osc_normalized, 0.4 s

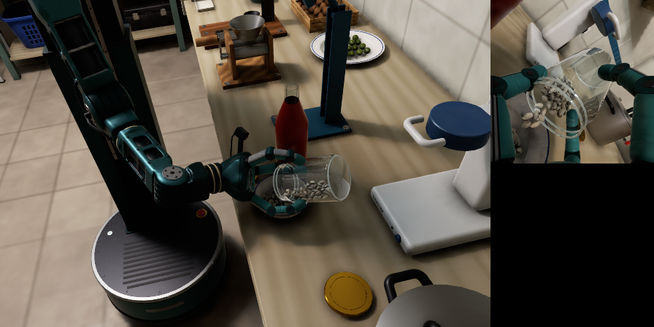R 497 426 95, 37 93 7, 81 -36 46, 76, tips 0 -44 152, 39 22 152, -43 25 152. Camera 985 261 628, -72 10 -69, 21 98 -8

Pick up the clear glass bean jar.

[0.000, 0.000, 0.000, 0.000, 0.000, 0.000, 0.17, 0.000, 0.000, 0.000, 0.000, 0.000, 0.000, 0.000, 0.000, 0.000]
